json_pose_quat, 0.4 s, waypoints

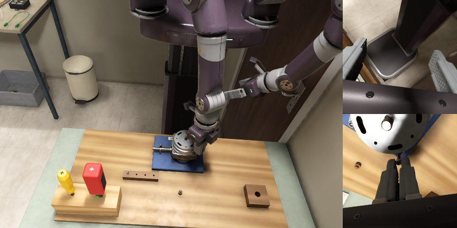R 398 12 126, 4 2 -100, -70 71 -1, 8. L 162 153 199, -50 -50 -71, -71 70 1, 94. Base. Camera 867 -122 800, -68 4 -73, -2 100 7
{"right": {"position": [0.398, 0.012, 0.126], "rotation": [0.023, -0.379, 0.925, 0.003], "gripper": 0.008}, "left": {"position": [0.162, 0.153, 0.199], "rotation": [0.354, 0.358, -0.852, 0.145], "gripper": 0.094}, "base": [0.000, 0.000, 0.000]}

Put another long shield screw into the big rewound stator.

{"right": {"position": [0.398, 0.012, 0.118], "gripper": 0.000}}
